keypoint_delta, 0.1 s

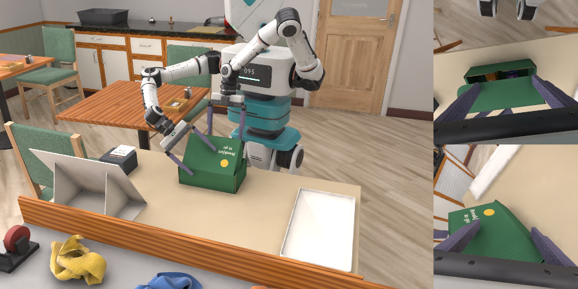R -65 728 1300, 72 64 -25, -69 65 -33, 121. L 27 672 1425, -9 97 -24, 94 0 -34, 124. Base. Camera 845, 0 45 89, 100 1 0

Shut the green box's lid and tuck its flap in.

R502503501489512500513485501 L490540470495498497503499494 B500500500
